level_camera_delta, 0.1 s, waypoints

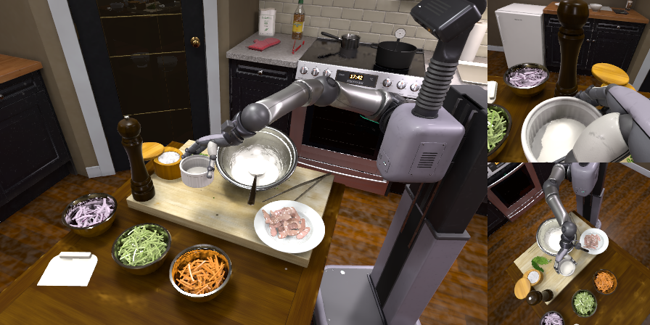R -116 507 671, -39 74 -54, -76 7 65, 81, tips 13 -8 103, 17 91 101, 3 89 105, -11 89 103. Camera 1613, 1 59 81, 100 -1 0

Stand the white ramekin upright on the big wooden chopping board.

R481529519501505500491t499513502i499496502m501484501r501493501
